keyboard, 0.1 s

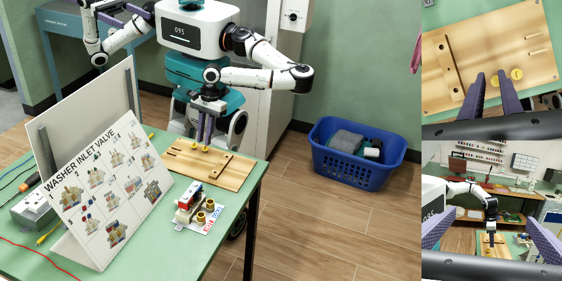R -282 563 1527, 80 12 -58, -58 -3 -81, 128. L -22 923 1266, -12 98 -17, -82 0 57, 24. Base. Camera 992, 0 59 81, 100 0 0

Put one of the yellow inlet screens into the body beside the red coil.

L> d1 f2 w2 q1
